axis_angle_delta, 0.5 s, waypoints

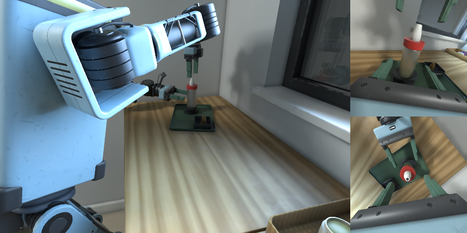R 614 -98 209, 1 -1 -100, 98 22 1, 80. L 601 -62 89, 30 -95 -11, -95 -30 0, 80. Base. Camera -222 -613 421, 73 54 -41, 59 -80 -1

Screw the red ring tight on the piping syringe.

right position: 0.0 0.0 3.7; rotation: -0.22 0.96 0.17 0.1
left position: -1.6 4.8 2.9; rotation: -0.59 0.17 -0.79 0.2
base: 0.0 0.0 0.0
